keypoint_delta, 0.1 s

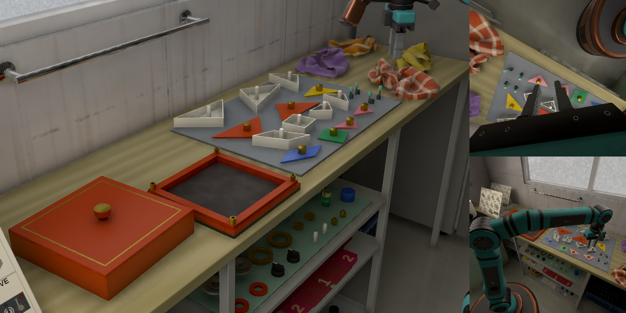R 437 500 1587, 1 100 0, 8 0 -100, 28. Base. Camera 1507, 0 46 89, 100 -1 0

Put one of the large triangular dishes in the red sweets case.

R437518524488500499508501502 B500500500
